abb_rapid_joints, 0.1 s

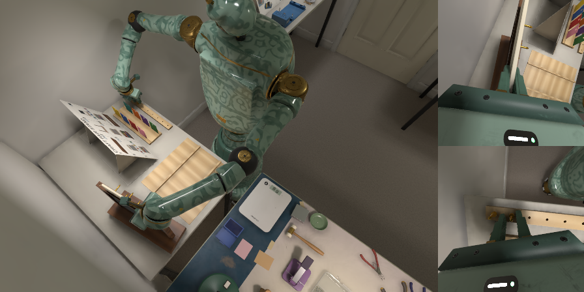R joints 66 78 -101 94 100 -76 20, 295 -512 34, -23 -9 -97, -37 93 0, 22. L joints 90 14 -84 34 139 -83 141, 670 97 274, 14 -58 -81, -97 -23 0, 8. Torso joints 377. Base. Camera 668 477 1156, -36 -34 -87, -68 73 0
T_ROB_R: MoveAbsJ [65.7,78.4,-101.4,94.2,100.1,-76.3,20.0], vmax, fine, tool0;
T_ROB_R: g_MoveTo 21.8;
T_ROB_L: MoveAbsJ [90.5,13.8,-84.2,33.8,139.1,-82.8,141.0], vmax, fine, tool0;
T_ROB_L: g_MoveTo 7.6;
Set_torso [377.1];
Set_base [0.0,0.0,0.0];

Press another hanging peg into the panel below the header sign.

T_ROB_R: MoveAbsJ [65.7,78.4,-101.4,94.1,100.0,-76.3,20.2], vmax, fine, tool0;
T_ROB_L: MoveAbsJ [89.6,12.6,-84.1,31.5,139.1,-82.9,139.7], vmax, fine, tool0;
T_ROB_L: g_MoveTo 0.0;
